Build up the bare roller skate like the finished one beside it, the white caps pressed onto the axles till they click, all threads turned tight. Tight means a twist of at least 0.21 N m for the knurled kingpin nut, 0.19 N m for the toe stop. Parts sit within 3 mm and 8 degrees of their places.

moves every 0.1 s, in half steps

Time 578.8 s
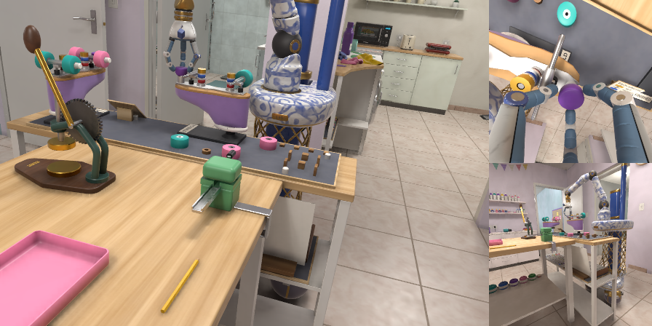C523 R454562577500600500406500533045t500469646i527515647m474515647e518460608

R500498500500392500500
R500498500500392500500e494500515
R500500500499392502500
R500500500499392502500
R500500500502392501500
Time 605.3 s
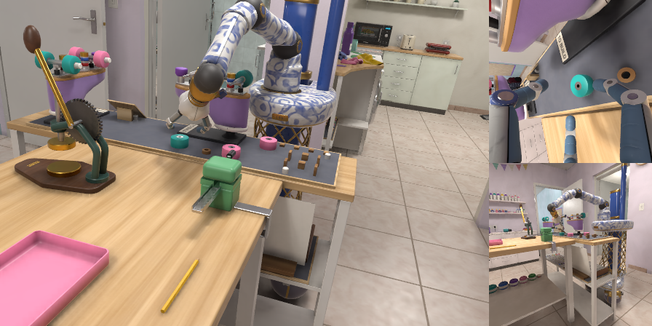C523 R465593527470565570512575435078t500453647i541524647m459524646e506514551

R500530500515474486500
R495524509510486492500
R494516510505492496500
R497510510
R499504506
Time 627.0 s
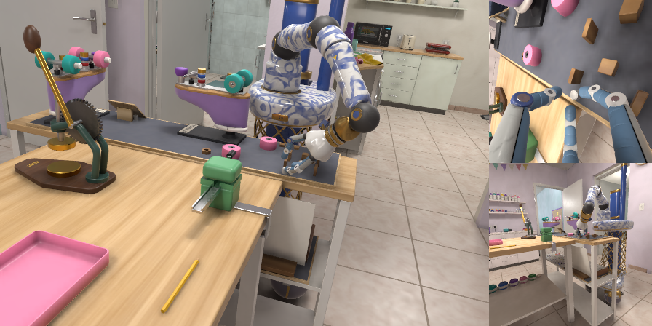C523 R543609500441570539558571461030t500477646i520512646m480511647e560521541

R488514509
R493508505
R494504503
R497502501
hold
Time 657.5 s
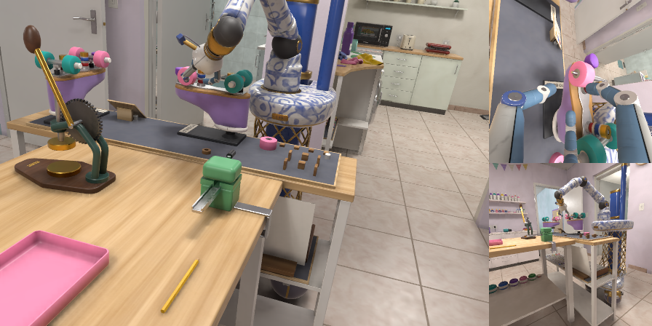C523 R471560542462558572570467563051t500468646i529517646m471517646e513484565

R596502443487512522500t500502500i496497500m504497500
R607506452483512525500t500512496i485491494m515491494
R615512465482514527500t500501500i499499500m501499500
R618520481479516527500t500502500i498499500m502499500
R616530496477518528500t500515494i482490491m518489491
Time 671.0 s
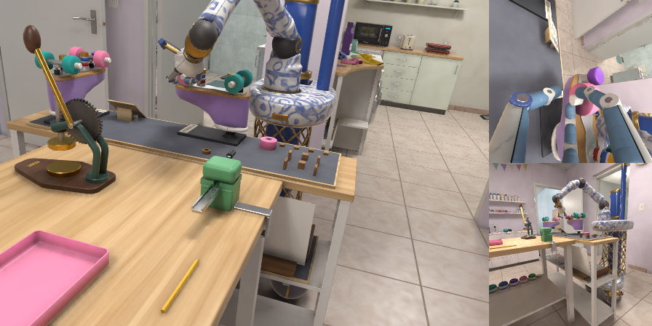C523 R457565552469559575572463559026t500475646i516508648m483509647e506486568

Rt500501500m498501500
hold
Rt500504500i501501500
Rt500502500i504503500m498502499
R499498497m498501499
R502492492m499501499
R506488485i501501499
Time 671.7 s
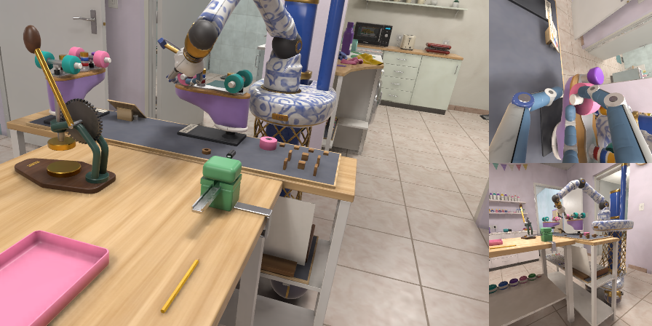C523 R457564552469559575572463559029t500478646i520511647m480511647e507486568

R509484480
R509484480
R504490489
hold
hold
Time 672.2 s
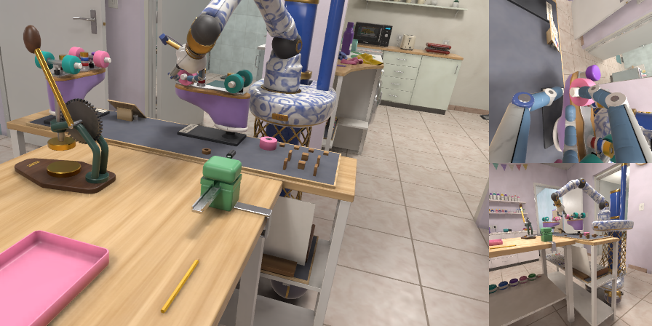C523 R459561548469559575572463559029t500478646i520512646m480511647e508486567

hold
Rt500501500
Rt500507501i498500503m502499502
Rt500528499i501503507m503498506
Rt500546490i494500508m504497507
Rt500548482i493500505m503498507
Rt500529486i492498502m504497503
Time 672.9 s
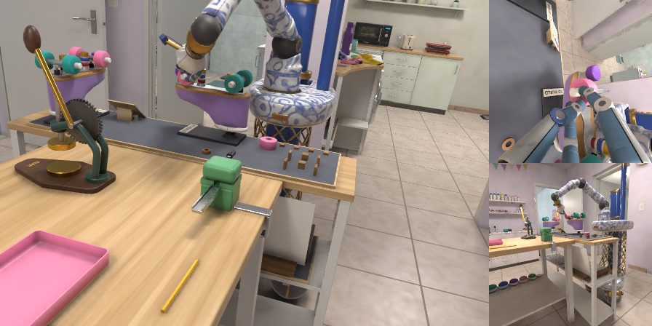C523 R459561548469559575572463559028t500525637i516513655m482510655e508487567

Rt500512492
Rt500505496
hold
Rt500493505i507499500
Rt500493505
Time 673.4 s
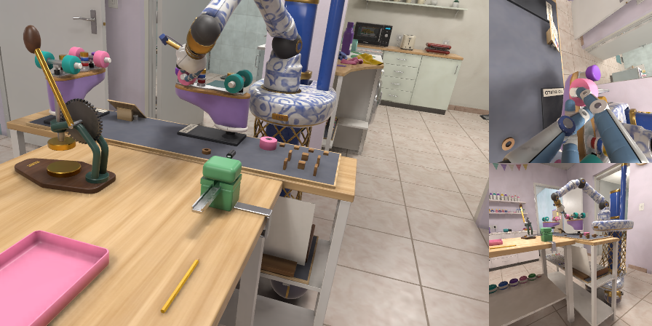C523 R459561548469559575572463559027t500529633i515511655m485508655e508487567

Rt500493505
Rt500496501i508504501
Rt500492504i509505501
Rt500491505i509505501
Rt500488507i509505501
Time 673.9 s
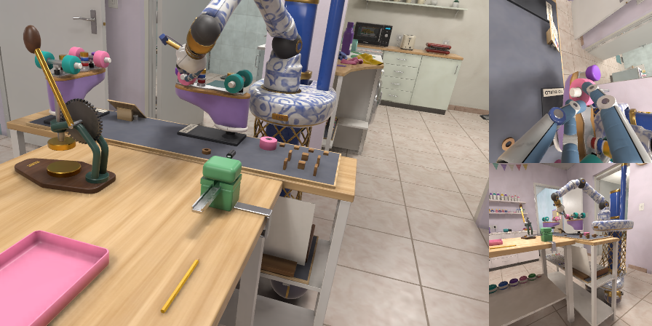C523 R459561548469559575572463559028t500518640i527516656m485508655e508487567

Rt500487508i509505500
Rt500487507i509505500
Rt500488506i508505500
Rt500489504i509505500
Rt500489504i509505499
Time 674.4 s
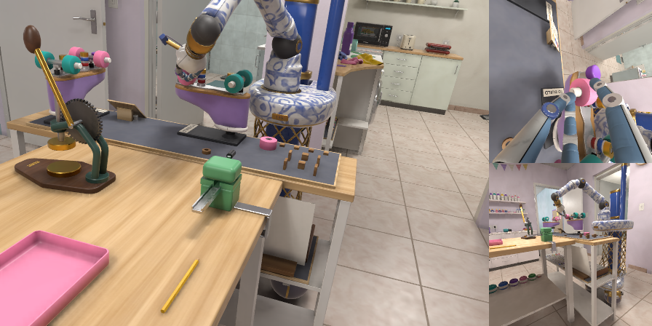C523 R459561548469559575572463559026t500500649i539523656m485508655e508487567

Rt500489504i508505499
R504496498t500487504i508504499
R520488489498498503500t500488503i509505498
R540480479497496510500t500489502i508505498
R559470470494494518500t500488502i508505498
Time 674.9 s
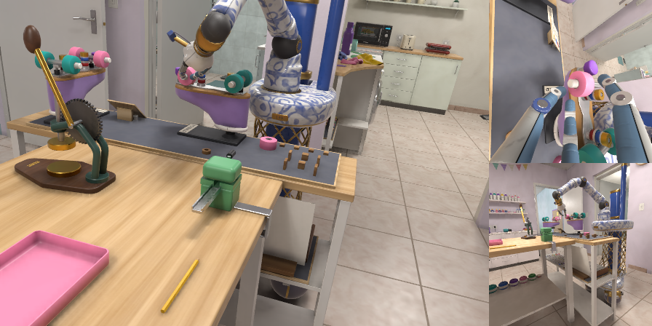C523 R465558545464558573572468561047t500482654i551530654m485508655e511484567

R573462462489492526500t500486502i509505498
R586454456485490533500t500485502i509505497
R595452453479488539500t500485501i508504497
R597450453473484542500t500484500i507504497
R597450453466482543500t500483500i508505497
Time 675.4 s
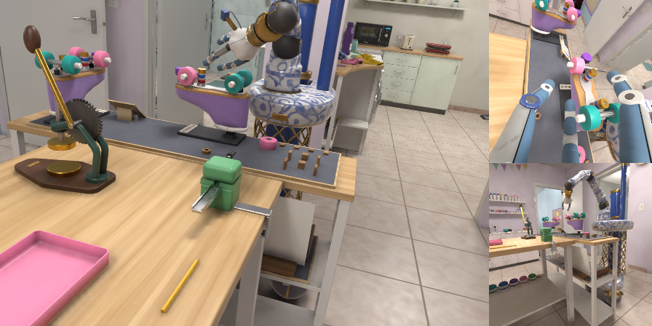C523 R489545531435554554568508573071t500459656i562536650m485508655e530475569

R594452455462482541500t500483499i509505496
R591454456458482536500t500483498i508504497
R589454455453482533500t500484498
R588454457451480529500t500484497
R591454456451480525500t500485496
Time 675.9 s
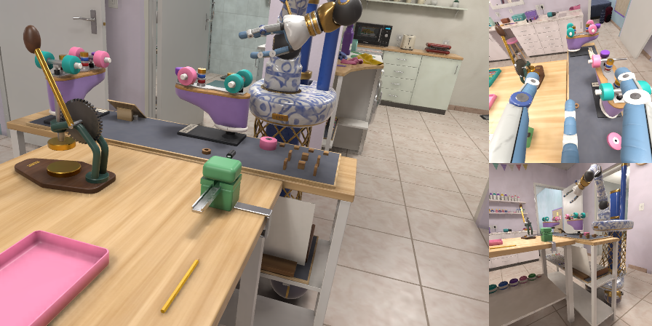C523 R514532517412545517543559568094t500433654i571541647m485508655e546468576

R592454454450480517500t500491497
R589454455452480514500t500491497
R584454456457482510500t500489496
R574460460466484506500t500490496
R563468467476488502500t500493496
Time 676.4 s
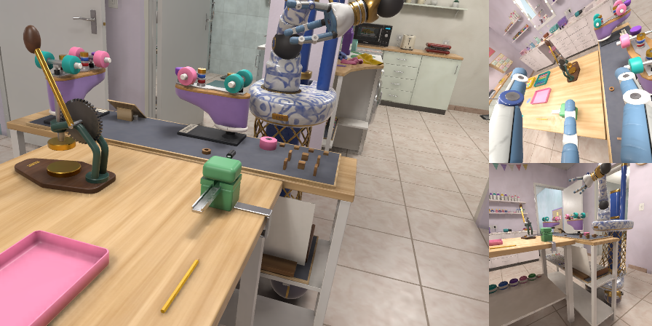C523 R537519505408537485527585545105t500418648i571541647m485508655e556467579

R547474474483492502500t500495497
R534480481488494500500
R518490490
hold
hold
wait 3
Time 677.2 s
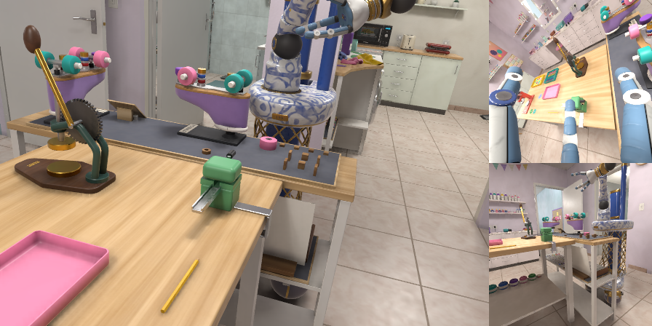C523 R543516501409535480525588539107t500414646i571541647m485508655e559468578

B499498500
B497494500
B494490500
B492486500
B491482500
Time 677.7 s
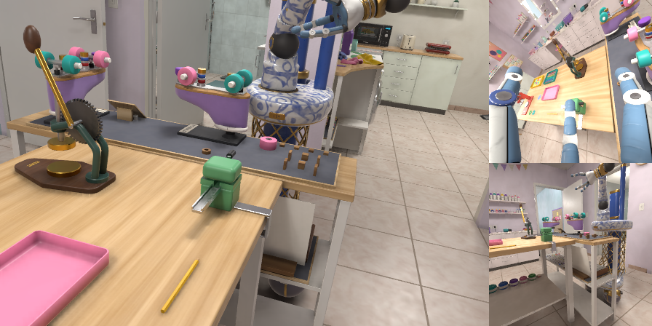C523 R540516504409535480525588539107t500414646i571541647m485508655e555468582

B489479500
B486475500
B484472500
B483469500
B482466500
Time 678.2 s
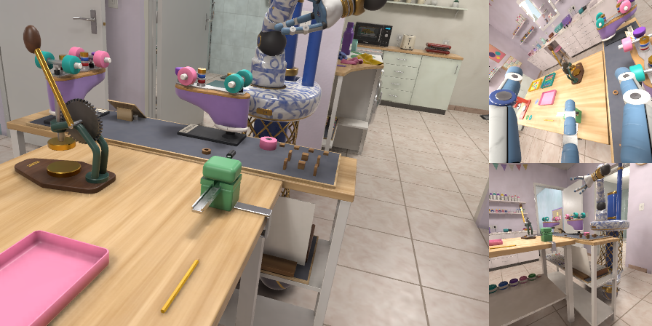C523 R528516516409535480525588539107t500414646i571541647m485508655e544468593

B480463500
B479460499
B478458499
B476456500
B475455500
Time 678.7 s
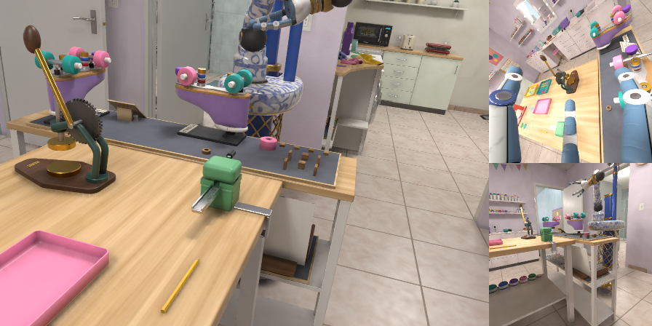C523 R510516534409535480526588539107t500414646i571541647m485508655e525468611

B475454500
B474452500
B474451500
B474451500
B474451500
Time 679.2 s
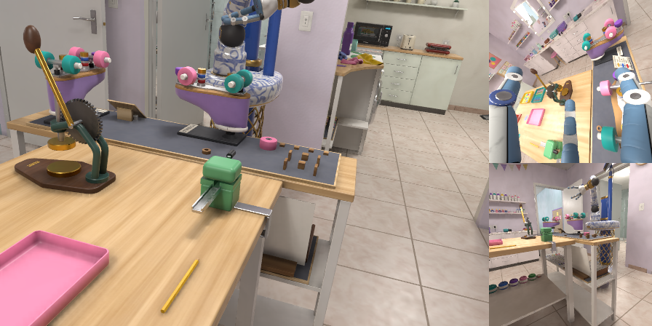C523 R488516555409535480526588539107t500414646i571541647m485508655e504468632

B473451500
B473452499
B474453499
B475453500
B476454500
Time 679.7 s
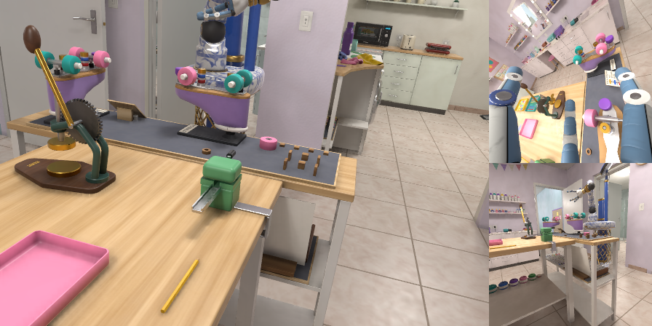C523 R466516577409535480526588539107t500414646i571541647m485508655e482468654

B477457500
B478459500
B479461500
B480463500
B481466500
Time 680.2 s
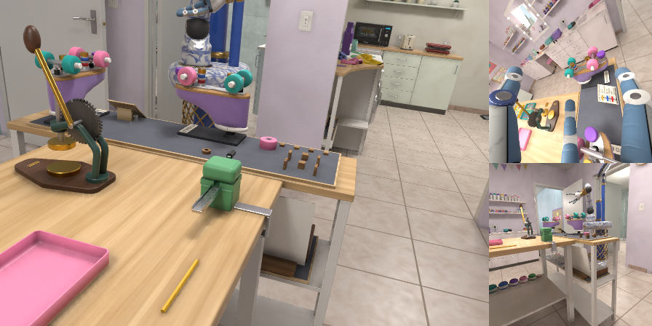C523 R448516595409535480526588539107t500414646i571541647m485508655e463468672

B483469500
B485473500
B487476500
B489479499
B491483499
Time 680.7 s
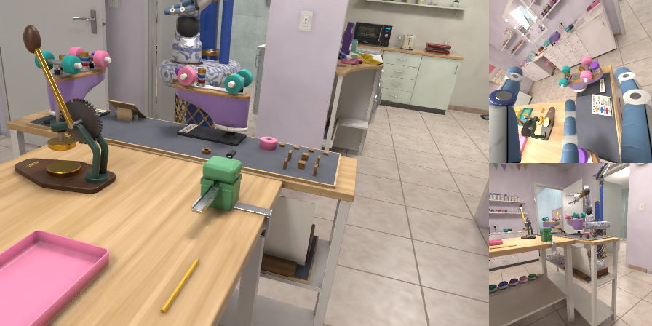C523 R436516607409535480526588539107t500414646i571541647m485508655e451468684

B493487500
B495491501
B497495500
hold
hold
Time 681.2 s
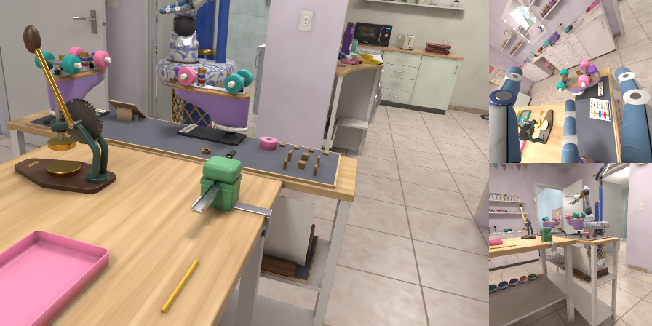C523 R432516610409535480526588539107t500414646i571541647m485508655e448468687

hold
E510498
E534492
E567485
E599478
